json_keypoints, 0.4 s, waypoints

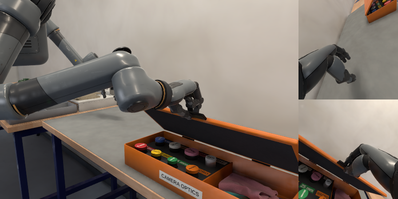R 341 -511 231, 64 -2 -76, 76 -1 64, 4, tips 16 35 124, 24 55 125, 6 55 126, -13 42 58. L 557 188 143, 2 -3 -100, -51 86 -4, 54, tips 17 -11 123, 27 -82 125, 6 -82 125, -13 -40 67. Camera -159 -885 397, 67 71 -21, 73 -68 0
{"right": {"points": [263.2, -509.2, 322.9, 331.5, -510.9, 223.5, 349.5, -511.2, 238.8], "thumb": [16.1, 34.7, 123.8], "index": [24.2, 54.7, 124.9], "middle": [5.6, 55.0, 125.7], "ring": [-13.5, 42.1, 58.2]}, "left": {"points": [554.4, 191.7, 262.9, 538.0, 219.7, 141.5, 575.7, 155.7, 144.4], "thumb": [16.8, -11.2, 123.4], "index": [26.8, -82.1, 124.5], "middle": [5.6, -82.1, 124.6], "ring": [-13.1, -40.3, 66.7]}}

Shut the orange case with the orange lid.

{"right": {"points": [232.0, -509.1, 284.9, 312.7, -510.7, 195.5, 326.4, -511.0, 210.1], "thumb": [17.5, 41.7, 122.0], "index": [24.2, 52.2, 124.0], "middle": [5.6, 52.6, 124.8], "ring": [-13.4, 42.2, 58.2]}, "left": {"points": [554.8, 191.9, 262.4, 538.2, 220.1, 141.0, 576.2, 155.7, 143.9], "thumb": [16.9, -10.9, 123.4], "index": [26.7, -81.7, 124.5], "middle": [5.6, -82.1, 124.5], "ring": [-13.3, -40.2, 66.4]}}
